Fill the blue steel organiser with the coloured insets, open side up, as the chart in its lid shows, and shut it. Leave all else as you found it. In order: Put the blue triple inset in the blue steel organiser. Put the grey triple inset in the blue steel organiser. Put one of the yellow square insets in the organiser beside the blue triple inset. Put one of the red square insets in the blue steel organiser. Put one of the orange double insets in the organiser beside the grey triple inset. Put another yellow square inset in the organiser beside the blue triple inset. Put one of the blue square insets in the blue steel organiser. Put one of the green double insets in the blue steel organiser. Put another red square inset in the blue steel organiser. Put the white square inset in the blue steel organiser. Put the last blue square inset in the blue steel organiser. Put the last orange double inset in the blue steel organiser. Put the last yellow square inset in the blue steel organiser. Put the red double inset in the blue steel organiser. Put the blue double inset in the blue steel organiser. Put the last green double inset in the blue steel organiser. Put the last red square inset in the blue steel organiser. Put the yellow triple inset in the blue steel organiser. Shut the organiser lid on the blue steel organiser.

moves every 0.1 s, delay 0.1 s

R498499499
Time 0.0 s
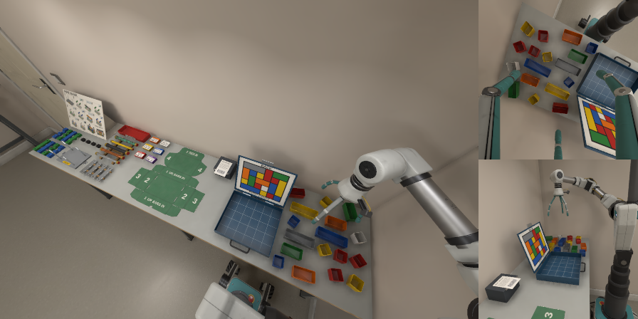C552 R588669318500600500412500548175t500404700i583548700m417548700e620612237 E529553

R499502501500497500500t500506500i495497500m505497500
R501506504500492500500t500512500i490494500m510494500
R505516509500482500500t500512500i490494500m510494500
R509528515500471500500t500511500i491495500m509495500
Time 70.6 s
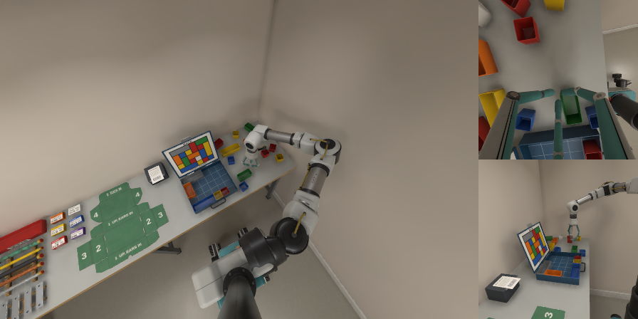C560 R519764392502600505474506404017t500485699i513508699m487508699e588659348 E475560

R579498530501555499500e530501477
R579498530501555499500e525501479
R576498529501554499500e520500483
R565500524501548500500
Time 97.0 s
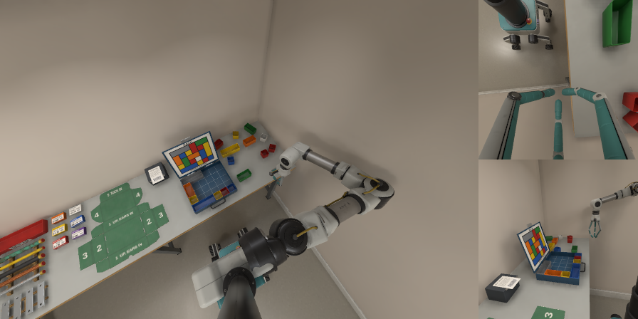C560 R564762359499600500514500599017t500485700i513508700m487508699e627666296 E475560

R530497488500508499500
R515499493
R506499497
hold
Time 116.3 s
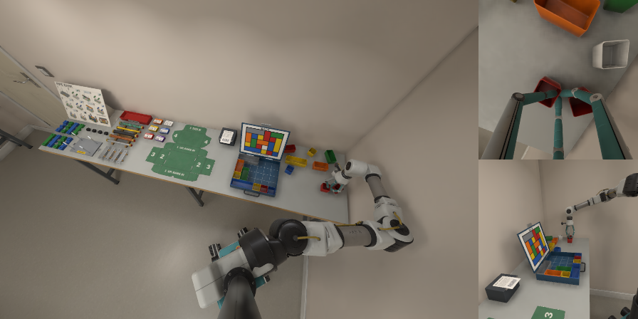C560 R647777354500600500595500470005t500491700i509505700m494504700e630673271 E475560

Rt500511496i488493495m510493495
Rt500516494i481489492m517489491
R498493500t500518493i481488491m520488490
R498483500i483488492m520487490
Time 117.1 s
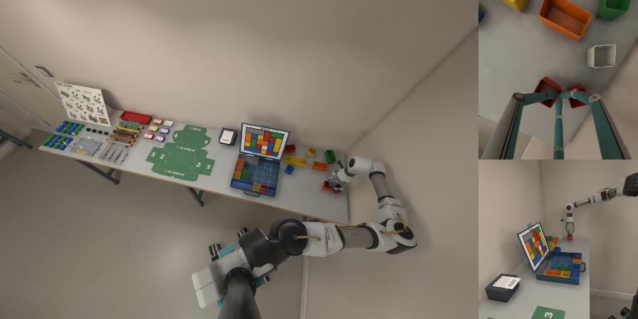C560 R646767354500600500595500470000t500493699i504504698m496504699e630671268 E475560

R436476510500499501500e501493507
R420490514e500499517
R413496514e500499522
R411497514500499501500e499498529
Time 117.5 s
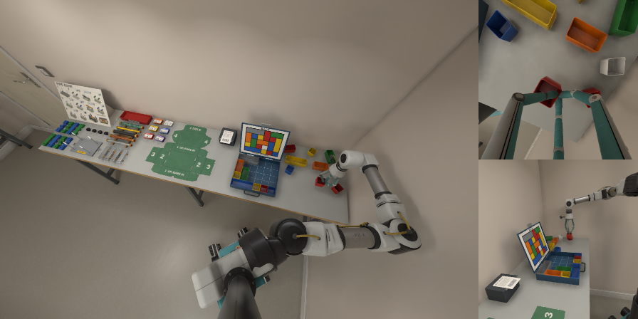C560 R624758358500600501596500471000t500493699i504504698m496504699e630668270 E475560

R410498514i484487492m518486491e498498535
R410499514500499502500e496499541
R410499514e494497547
R410499514500499502500e491494553
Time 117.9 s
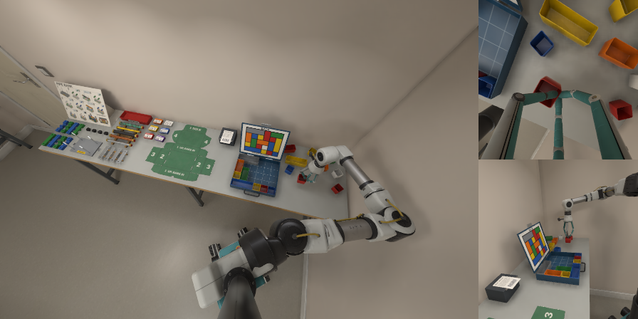C560 R596758363499600501596501472000t500493699i504504698m496503699e630667282 E475560

R410499514500498502500e487492559
R410498514e482491564
R410498512e477490567
R410498510500499502500
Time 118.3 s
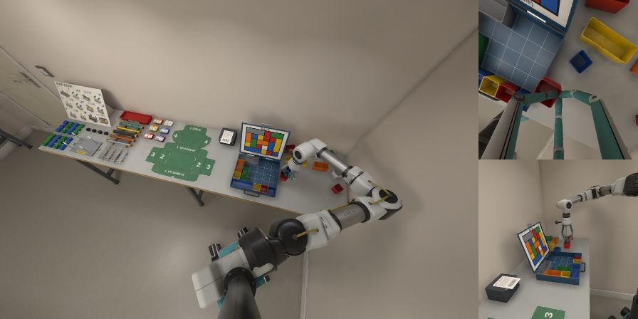C560 R567758368498600501596502473000t500493699i504504698m496503699e625664302 E475560

R409499507
R409499503500499502500
R415499500
R427500497500499501500
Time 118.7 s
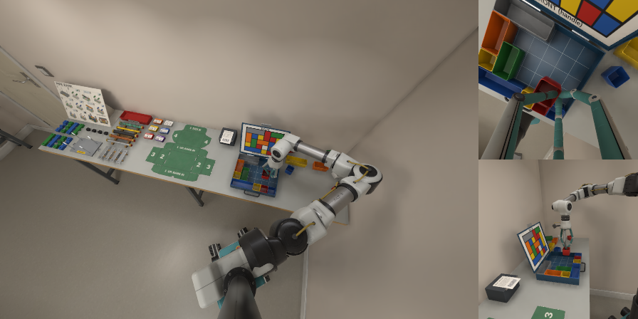C560 R542758370497600500597503474000t500493699i504504698m496503699e617661319 E475560

R444501496500499501500m517486491e469494539
R461503496e477496526
R477506497e486498515
R488509498e493501508
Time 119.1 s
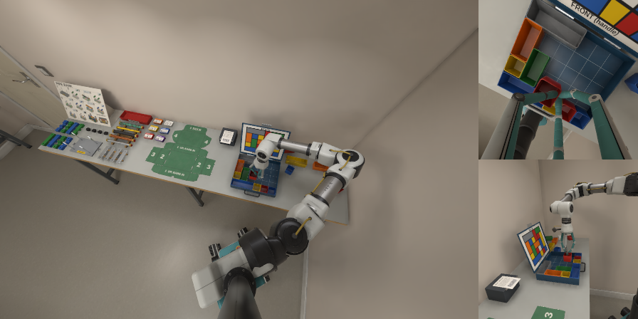C560 R525760369496600500597503475000t500493699i504504698m496503699e604659335 E475560

R495509498
R498506498
hold
hold
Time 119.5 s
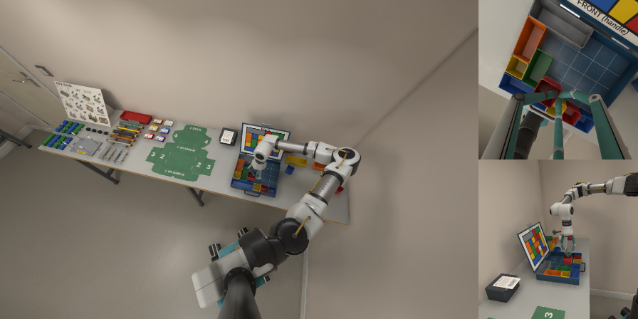C560 R523762369496600500597504475000t500493699i504504698m496503699e603659336 E475560

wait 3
Rt499516493i485487492m517485490
R500498497
hold
hold
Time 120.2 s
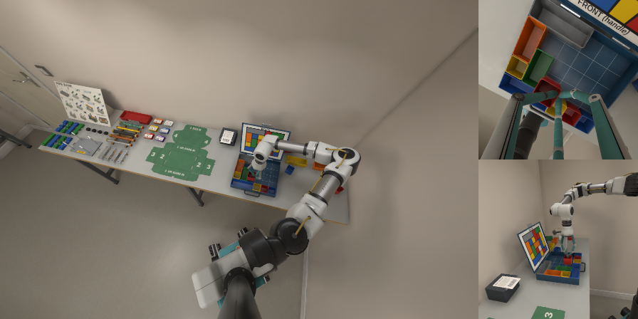C560 R523762369496600500597504475000t500492699i504503698m496503699e603659336 E475560

hold
hold
R500503499501499500500
R500506498502497499500t499517494i486488493m516486491
R500509498
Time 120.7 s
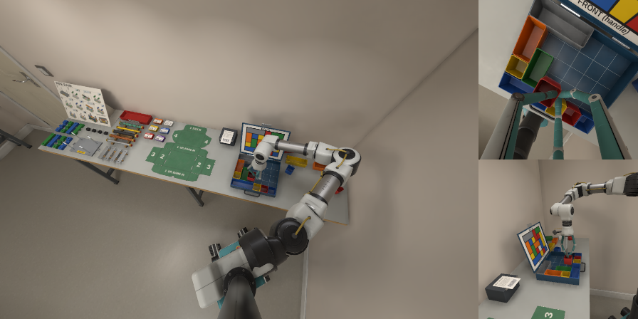C560 R523763369496600501597504476000t500492699i504503698m496503699e603659336 E475560

R500511498
R500513499t499517494m517486491
R500516499t499517493
R499519498
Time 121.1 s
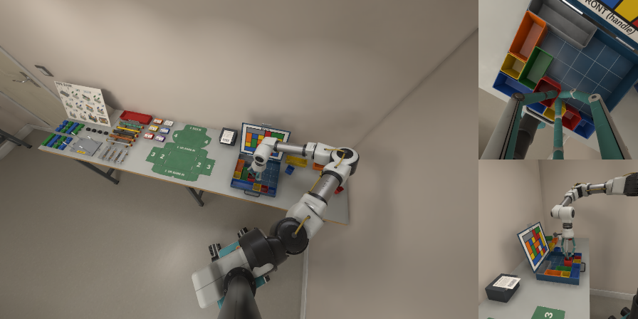C560 R524767369497600502597503478000t500492699i505503698m496502699e602660337 E475560

R498520497t499518493i487488493
R497519497t499517493
R497517497t499517493m516486491
R497513497t499517493
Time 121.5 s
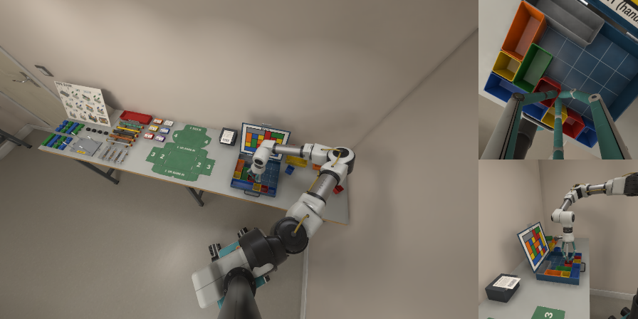C560 R523774369497600502597503478000t500492699i505503698m496502699e600662339 E475560

R497509497t499517493
Rt499517493
Rt499517493
R499500498t499517493
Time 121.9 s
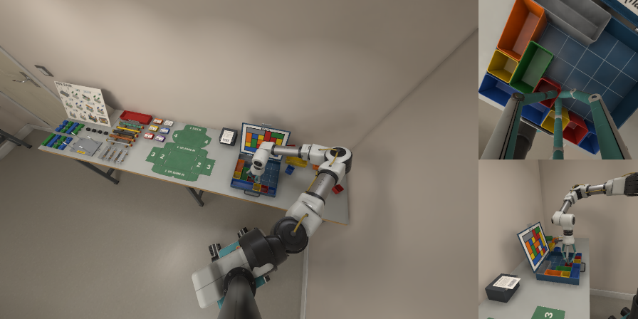C560 R523776368497600502597503478000t500492699i505503698m496502699e599663340 E475560

Rt499517493
Rt499517493
Rt499517493
Rt499517493i488488493
Rt499517494
Rt499513495i491491495m512489493
Rt500504499i497497499m504496498
Rt500499500i501500500m499500500
Rt500499500i501500500m499500500
Rt500498500i501500500m498500500
Rt500498500i502501500m498501500
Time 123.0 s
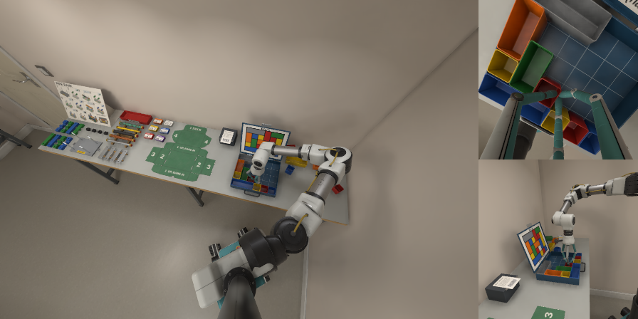C560 R523777368497600502597504478003t500490699i506504699m494504699e599663340 E475560

Rt500495500i505502500m494503500
Ri507503500m492504500
Rm495502500
hold
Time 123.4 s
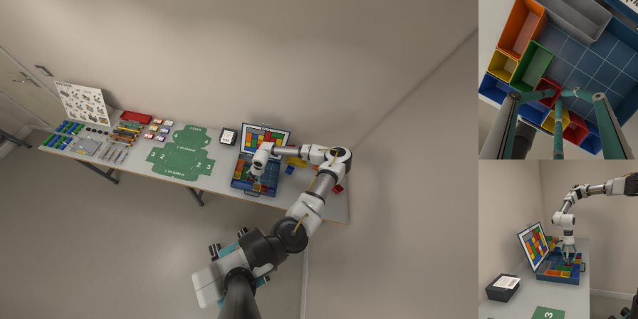C560 R522777368497600502597504478015t500485699i512507699m488507699e599663340 E475560

R499498499i500500501m499500501
R500494498i500500501
R501487498
R501475498
R504464499500502500500e514490488
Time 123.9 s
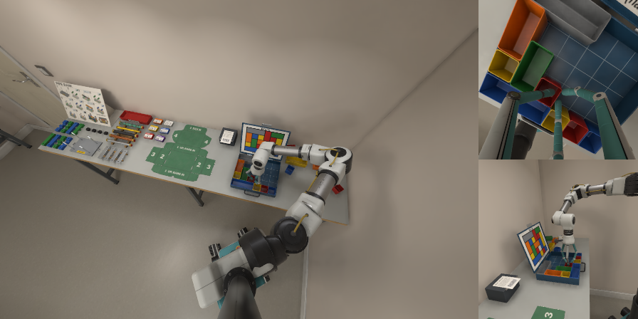C560 R523775368497600502597504478017t500485699i513508700m487508700e600663339 E475560

R519466502500510501500e524491477
R538474505501520501500
R558485509501531501500
R571492511501539501500
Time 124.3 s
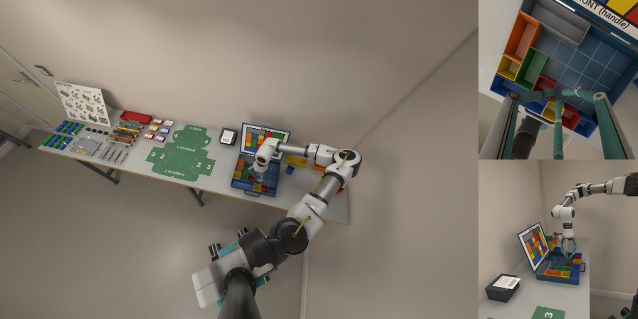C560 R528766369496600502595504469017t500485699i513508700m487508700e606660333 E475560

R578496513501543501500
R581498514501545501500
R582499514501545501500
R583499513501545501500e523508451
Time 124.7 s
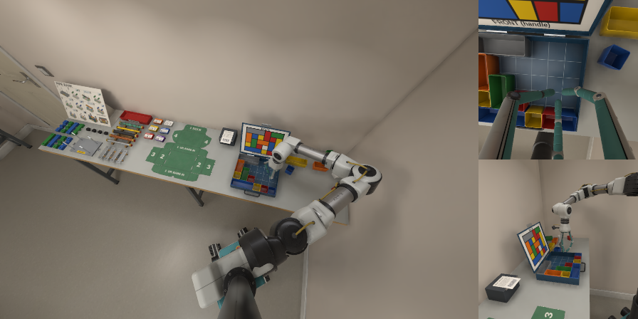C560 R551764374496600505572506431017t500485699i513508700m487508700e618662316 E475560

R583499512502546501500
R583499509502546500500
R583499506502546500500
R583499503502545499500e511506465
